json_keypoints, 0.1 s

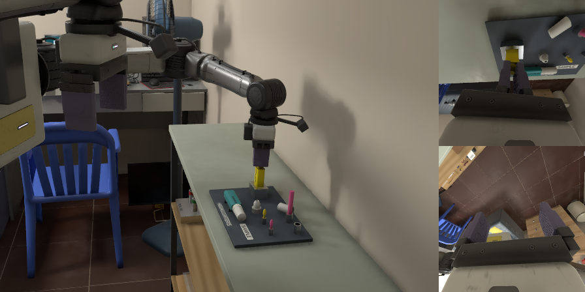R 388 -225 1196, 0 0 -100, 0 -100 0, 94. L 573 324 930, -1 0 -100, 14 -99 0, 10. Base. Camera 653 -808 1377, -15 93 -34, 98 18 4
{"right": {"points": [388.1, -225.4, 1316.3, 388.1, -168.4, 1196.4, 388.1, -282.4, 1196.3]}, "left": {"points": [574.7, 323.5, 1050.1, 575.5, 308.8, 930.1, 571.3, 338.4, 930.2]}, "base": [0.0, 0.0, 0.000]}

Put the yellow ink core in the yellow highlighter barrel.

{"left": {"points": [574.6, 323.5, 1050.4, 576.4, 301.4, 930.3, 570.1, 345.9, 930.4]}, "base": [0.0, 0.1, 0.000]}
